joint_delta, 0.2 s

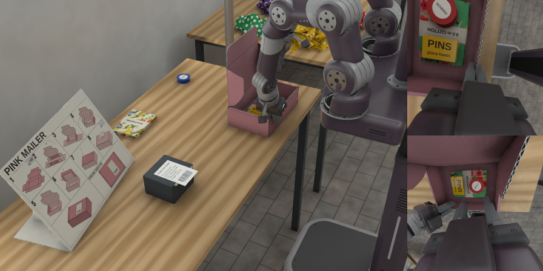R joints -4 23 19 122 56 12 -54, 394 -126 167, 14 18 -97, 8 -98 -17, 40. L joints -18 19 71 81 81 24 -156, 333 10 49, -3 -41 -91, -100 7 0, 7. Torso joints 773. Base. Camera -195 1378 1076, 42 -68 -60, -87 -49 -5

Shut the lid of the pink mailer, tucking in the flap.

R471521349580215523653500 L500505498498497501499493
